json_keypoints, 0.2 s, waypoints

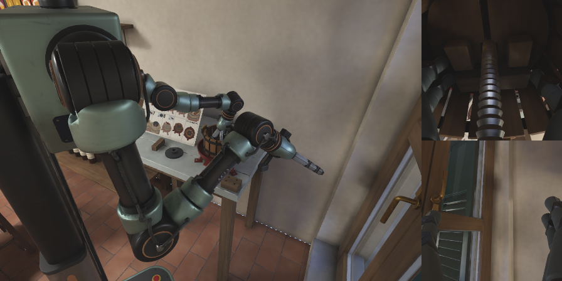R 554 -263 324, 78 -5 -62, 0 100 -8, 126, tips 0 -75 146, 12 74 147, -12 74 147. L 582 209 123, -15 27 -95, -93 -37 4, 99, tips 0 58 145, 12 -61 147, -12 -55 147. Base. Camera 41 -596 730, 45 72 -53, 86 -52 2
{"right": {"points": [460.6, -257.8, 399.2, 554.4, -336.2, 329.9, 554.3, -190.5, 318.9], "thumb": [0.0, -74.9, 145.6], "index": [11.5, 73.6, 146.7], "middle": [-11.5, 73.6, 146.7]}, "left": {"points": [599.9, 177.0, 237.7, 527.1, 187.0, 125.8, 637.2, 231.4, 121.2], "thumb": [0.0, 57.6, 144.7], "index": [11.5, -61.3, 146.9], "middle": [-11.5, -55.3, 146.9]}, "base": [0.0, 0.0, 0.000]}

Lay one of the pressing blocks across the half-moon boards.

{"right": {"points": [460.7, -257.5, 399.2, 554.5, -336.1, 330.2, 554.3, -190.4, 318.8]}, "left": {"points": [601.3, 174.4, 245.5, 527.8, 184.0, 133.4, 639.7, 229.1, 129.0], "thumb": [0.0, 59.7, 145.3], "index": [11.5, -61.6, 146.8], "middle": [-11.5, -55.3, 146.7]}}
